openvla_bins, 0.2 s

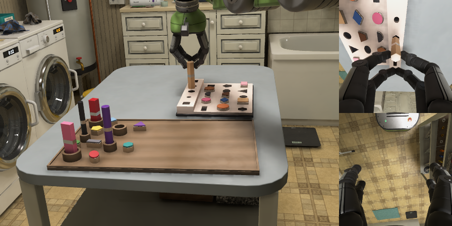R 568 -57 805, 5 93 36, -94 -8 33, 126, tips 18 -74 147, 18 74 147, -18 74 147, -18 -74 147. L 60 -145 1144, 10 82 56, -98 -2 19, 13, tips 18 14 146, 18 -15 146, -18 -5 144, -18 6 144. Base. Camera 401, -5 -93 -37

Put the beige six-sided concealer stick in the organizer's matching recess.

128 128 128 128 128 128 255 128 128 128 128 128 128 128 128 128 128 128 128 128 128 129 128 128 128 0 128 128 128 128 128 128 128 128 128 128 128 128 128 128 128
